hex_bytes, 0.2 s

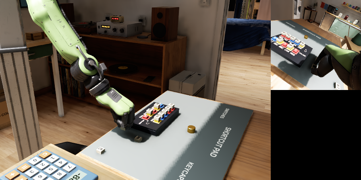R -34 397 682, 7 98 19, 89 2 -46, 6, tips 15 31 124, 16 60 126, 7 44 67, -10 41 59. Base. Camera 445, 0 37 93, 100 0 0

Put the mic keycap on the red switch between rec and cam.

93C8367318138167F9FFF80080080080080080080180E80F800804811800800800
